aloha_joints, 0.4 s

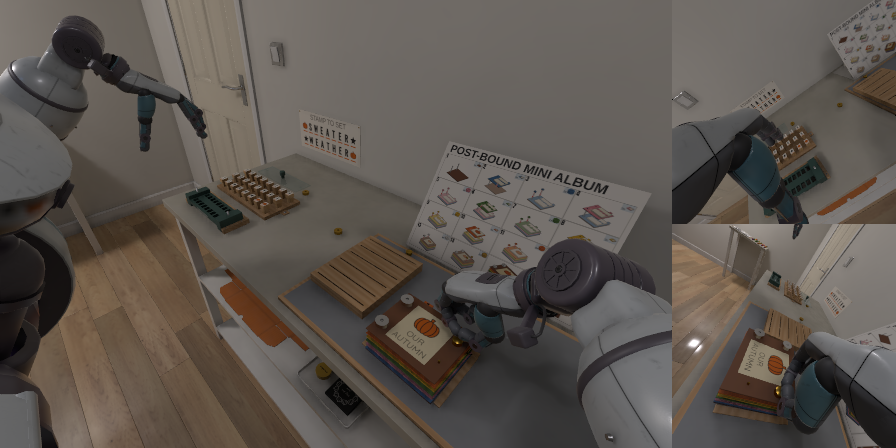R joints 129 66 -91 110 115 -59 -40, 676 -222 866, 0 4 -100, 21 98 4, 0, tips 23 50 132, 28 64 133, 9 55 82. L joints 8 78 72 125 89 -98 23, 491 526 1083, 0 0 -100, -100 0 0, 119, tips 21 14 152, 30 -130 154, 6 -130 154. Torso joints 264. Base. Camera 279 -374 1353, 53 65 -55, 76 -65 -3
[0.143, 1.355, 1.265, 2.176, 1.560, -1.710, 0.403, 1.00, 0.021, 0.014, 0.152, 0.030, -0.130, 0.154, 0.006, -0.130, 0.154, 2.245, 1.145, -1.580, 1.928, 2.004, -1.028, -0.690, 0.00, 0.023, 0.050, 0.132, 0.028, 0.064, 0.133, 0.009, 0.055, 0.082, 0.264, 0.000, 0.000, 0.000]

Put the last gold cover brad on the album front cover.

[0.142, 1.355, 1.264, 2.176, 1.559, -1.709, 0.403, 1.00, 0.021, 0.014, 0.152, 0.030, -0.130, 0.154, 0.006, -0.130, 0.154, 2.270, 0.996, -1.573, 1.826, 2.003, -1.035, -0.645, 0.11, 0.024, 0.034, 0.133, 0.025, 0.082, 0.135, 0.009, 0.054, 0.092, 0.265, 0.000, 0.000, 0.000]
